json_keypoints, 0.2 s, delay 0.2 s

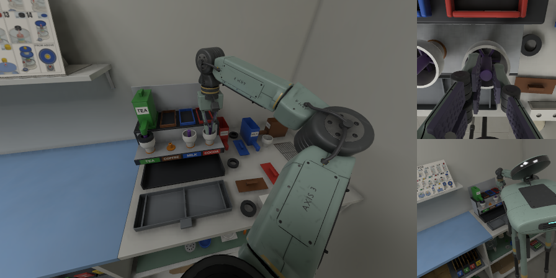R 711 127 229, 0 0 -100, 42 -91 0, 13. Base. Head 13 38. Camera 240 20 547, 77 18 -62, 23 -97 0
{"arm": {"points": [710.3, 126.4, 348.6, 703.6, 141.7, 228.6, 717.6, 111.9, 228.5]}, "base": [0.0, 0.0, 0.000], "head": [0.234, 0.663]}

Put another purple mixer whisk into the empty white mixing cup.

{"arm": {"points": [710.3, 126.4, 348.6, 700.3, 149.0, 228.7, 721.1, 104.5, 228.6]}, "base": [0.1, -0.1, 0.000], "head": [0.235, 0.663]}
